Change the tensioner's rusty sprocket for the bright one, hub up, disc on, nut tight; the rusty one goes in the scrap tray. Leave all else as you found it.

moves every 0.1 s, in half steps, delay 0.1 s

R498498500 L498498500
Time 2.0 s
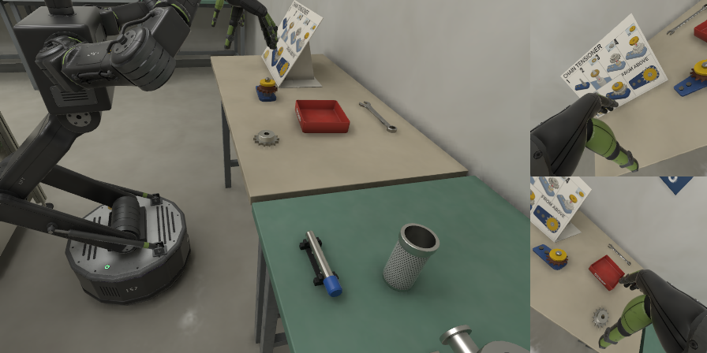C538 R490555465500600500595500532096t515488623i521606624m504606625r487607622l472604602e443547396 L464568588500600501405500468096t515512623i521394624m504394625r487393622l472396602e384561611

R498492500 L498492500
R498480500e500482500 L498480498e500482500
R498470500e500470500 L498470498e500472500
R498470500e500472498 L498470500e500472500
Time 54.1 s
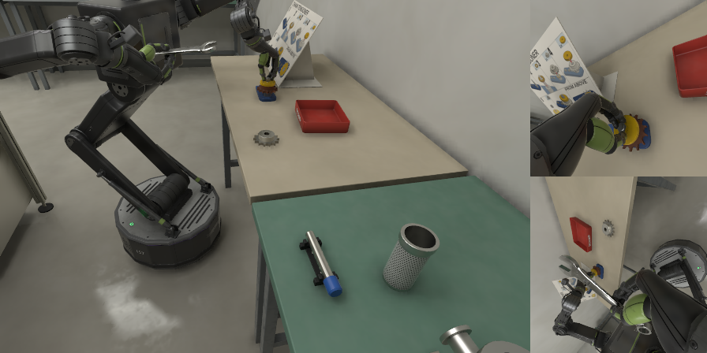C538 R442557442528485595534594505001t515538625i523554626m506553625r490543555l478542550e345559407 L506600528500600500434500425011t513467624i524439625m506442625r490457556l478458551e486529582

L500500500500490500500t500502500i500499500m500499500
L500500502500516500500t500504500i500497500m500497500
L500500502500538500500t500507500i500493500m500492500r500500501l500500501
L500498500500570500500t501507500i500493500m500491500r500501504l500501504e494490546
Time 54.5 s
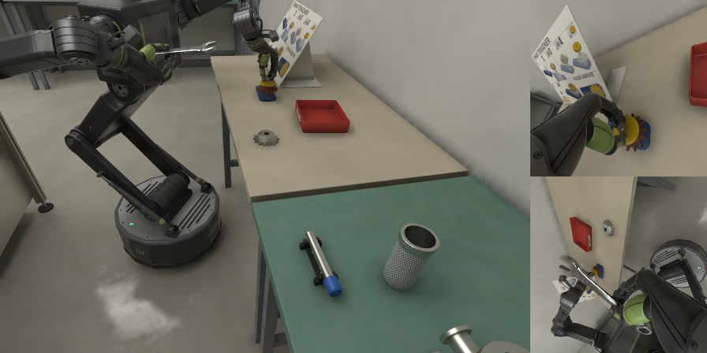C538 R442557442528485595534594505001t515538625i523554626m506553625r490543555l478542550e345559407 L506600528500600500429500430019t513471624i524436625m506438625r490458556l478458551e486528583

L500498502500594500500t501503501i500496500m500493500l500501503
L498496504498602498500m500498501r500501507l501502505
L498498506498606498500t501499501i500501500r500501505l500500503e485512602
Rt501512496i498489496m500496498 L500498504498606500500t501500500r500501505l500500503
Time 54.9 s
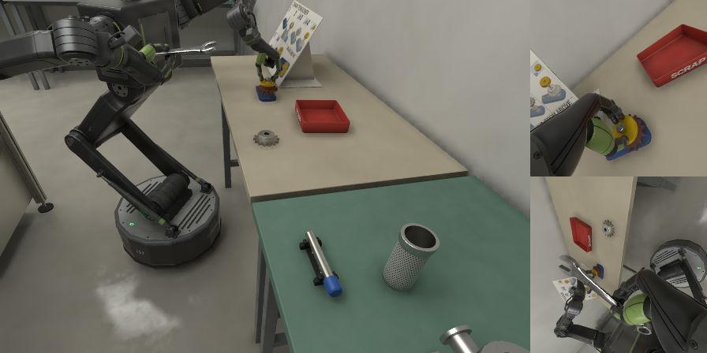C538 R442557442528485595534594505001t515538625i523554626m506553625r490543555l478542550e345559407 L506600528500600500400500496028t514474625i524432626m506432626r490460563l478460556e484529601

L500496502498604500500r500500502l500500502
L500496502498598498500r500500502e476530584
L500498502498592498500r500500501e474516564
L502498502498584500500l501500501
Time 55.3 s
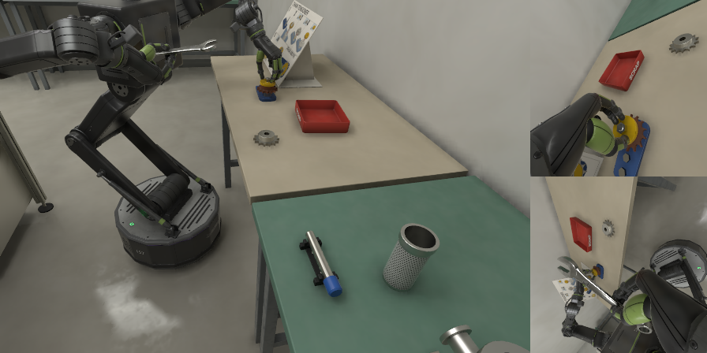C538 R442557442528485595534594505001t515538625i524554626m507554625r490543555l478542550e345559407 L505600528500600501423499564027t515474624i524432626m506432626r490460566l478460558e479534618

L502498502498576500500
L502496502498572500500
L502498502498572500500l500501501e508546514
L502498504498574500500e518570504
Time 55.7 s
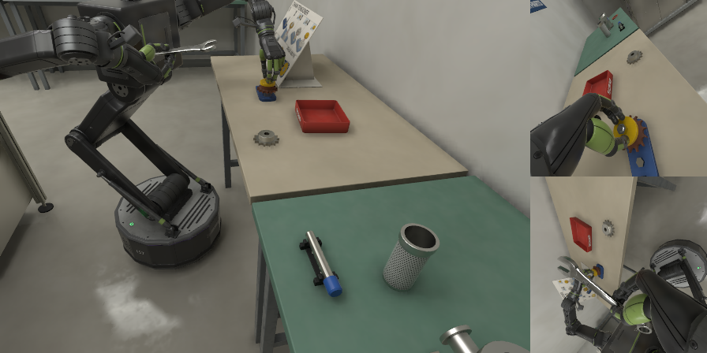C538 R442557442528485595534594505001t515538625i524554626m507554625r490543555l478542550e345559407 L505600528500600500468500595027t515474624i524432626m506432626r490460566l479460559e479541623

L500500504500578500500e524576490
L500500504500588500500
L500498502498598500500
L500498500498604498500
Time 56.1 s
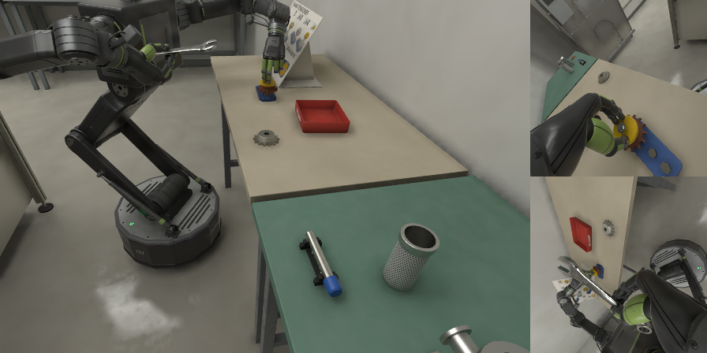C538 R442557442528485595534594505001t515538625i524554626m507554625r490543555l478542550e345559407 L506600528499600501531499595027t515474624i524432626m506432626r490460566l478461560e485554618

L498500500498606498500
L498500502500608498500
L498500502500608498500t500495500i500506500m500506500e527492402
L498500502500600498500
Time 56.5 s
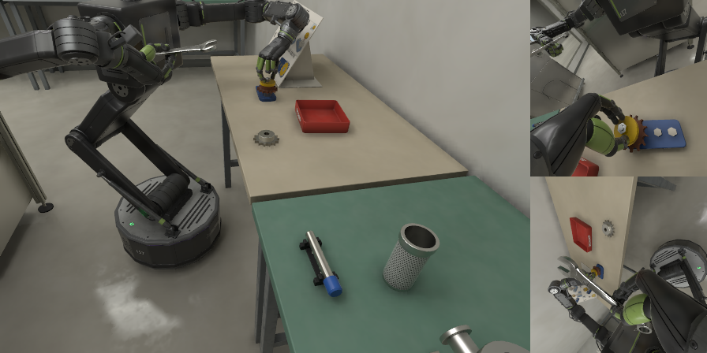C538 R442557442528485595534594505001t515538625i524554626m507554625r490543555l478542550e345559407 L506600528500600500589500546025t515474624i524434626m506433626r490460566l478461560e491557599

L498498502500592498500t500495500i500506500m500506500e512488416
L500498502502560498500t501500500i500506500m500506500
L500498502502526498500t500500499i500506500m500506500
L500500504502510498500m500506500
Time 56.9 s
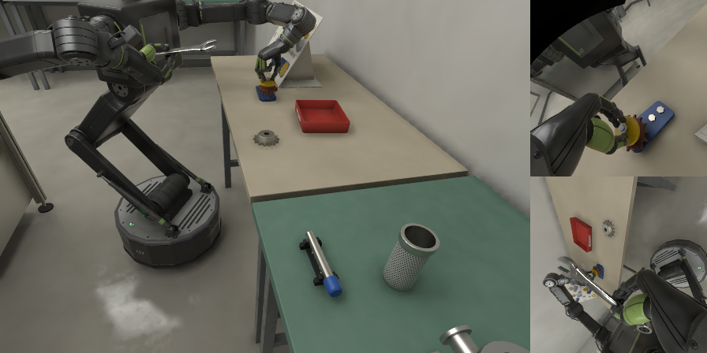C538 R442557442528485595534594505001t515538625i524554626m507554625r490543555l478542550e345559407 L505600528499600499600501502016t515471625i525440626m506442626r490460566l478461560e493555588

Li499501499m500506499
Lt500497500i499504499m500502499
Lt501492499i498506498m500504497r500500498l501500498
L502498504502492498500t501487497i498509497m500506496r500500497
L502498504502456498500t501487497i498509497r500500497l501499497
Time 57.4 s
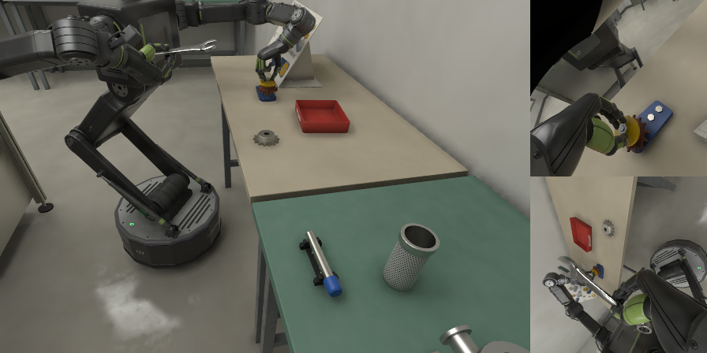C538 R442557442528485595534594505001t515538625i524554626m507554625r490543555l478542550e345559407 L505600528500600500600500500013t515470624i524441626m506443626r490460565l479461559e493555587

L502498504500418500500r500500497e492498570
L500496506500400500500t502489497r500500497l501500497
L500496506500396500500r500500497l500500498
L500496504500396500500r500500497l500500498e471492592
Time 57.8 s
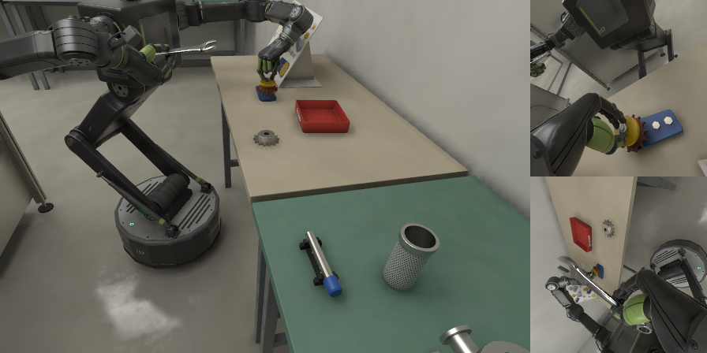C538 R442557442528485595534594505001t515538625i524554626m507554625r490543555l478542550e345559407 L506600528500600501583499555012t514469624i524442626m506443625r490460562l479461555e490556604

L500496504500396500500r500499497l500500498
L498496504500396500500
L498498504498400500500r500499498l500499498e464472566
L498498504498406500500e468456546
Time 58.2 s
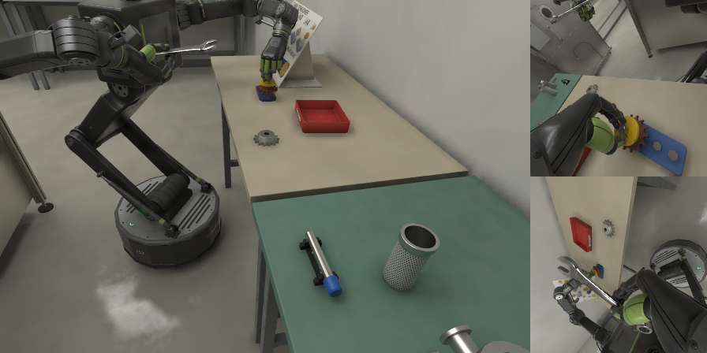C538 R442557442528485595534594505001t515538625i524554626m507554625r490543555l478542550e345559407 L506600528500600501524499597012t514469624i524442626m506443625r490459558l479460553e483551620

L498496504498414500500
L496498504498420500500r500499499l500499499
L496498504500420500500
L496498502500422500500e496460488
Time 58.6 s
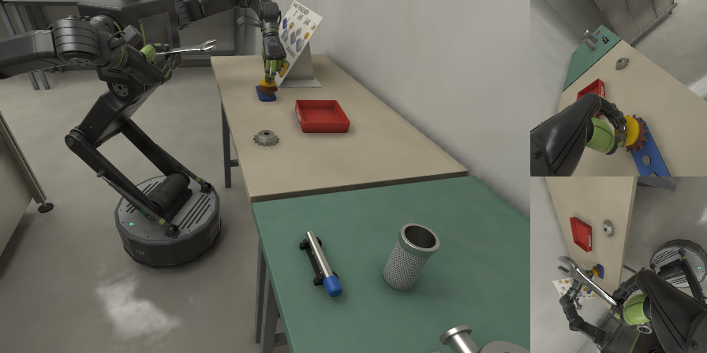C538 R442557442528485595534594505001t515538625i524554626m507554625r490543555l478542550e345559407 L506600528500600501462499593012t514469624i524442626m506443625r490459557l478459552e479544624

L496498502500420500500t503489497r499499499
L494498502500414500500e510462460
L494500502500408500500
L494500500500402500500
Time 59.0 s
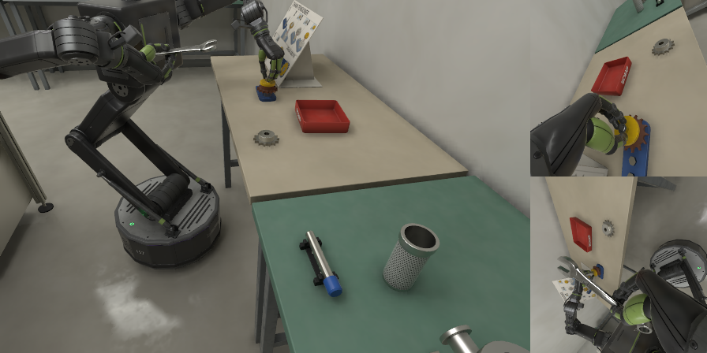C538 R442557442528485595534594505001t515538625i524554626m507554625r490543555l478542550e345559407 L506600528499600500416499554012t514469624i524442626m506444625r490458556l478459551e481536616

L494500500500400500500e525466406
L496500500500398500500
L496500500500396500500e517476394
L496500498500396500500
